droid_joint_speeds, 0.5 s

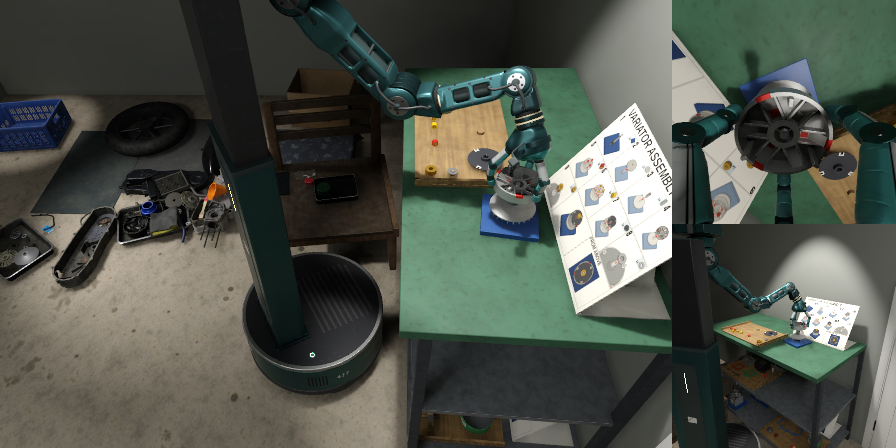R joints 43 39 74 -28 -84 -137, 447 -407 133, 0 0 -100, 0 100 0, 106, tips 0 -61 153, 52 30 153, -53 31 153. Torso joints 763. Base. Camera -290 -1075 964, 25 65 -72, 91 -42 -6

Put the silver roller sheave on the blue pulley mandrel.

[0.00, -0.01, -0.03, 0.00, 0.04, 0.02, 0.39, 0.000, 0.000, 0.000, 0.002, -0.002, 0.000, 0.000, -0.002, 0.000, 0.000, 0.000, 0.000, 0.000]
